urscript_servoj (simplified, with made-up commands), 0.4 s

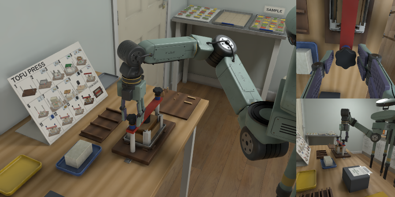R joints 52 116 -74 106 -61 97 144, 659 59 178, 0 0 -100, -100 -9 0, 47. Torso joints 600. Base. Camera 234 796 802, 37 -76 -54, -89 -45 1
servoj([0.9055, 2.0166, -1.2924, 1.8430, -1.0642, 1.6900, 2.5098])
rq_move(155)
set_torso([0.600])
set_base([0.000, 0.000, 0.0000])

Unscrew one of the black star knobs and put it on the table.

servoj([0.9054, 2.0162, -1.2930, 1.8427, -1.0640, 1.6904, 2.5074])
rq_move(200)
set_base([0.000, 0.000, -0.0003])
